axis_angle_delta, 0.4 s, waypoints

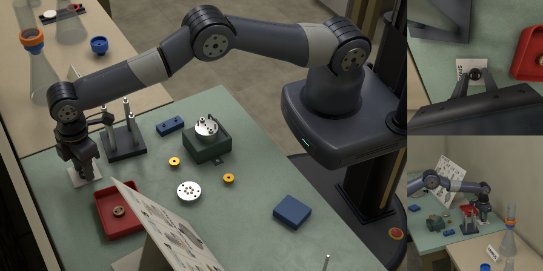R 728 -15 22, 0 1 -100, -39 92 1, 35. Base. Camera 741 886 1009, -24 -66 -72, -93 36 -2

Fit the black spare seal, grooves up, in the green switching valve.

position: 0.1 0.0 0.0; rotation: -0.01 -1.00 0.05 0.4; gripper: 2.1
base: 0.0 0.0 0.0
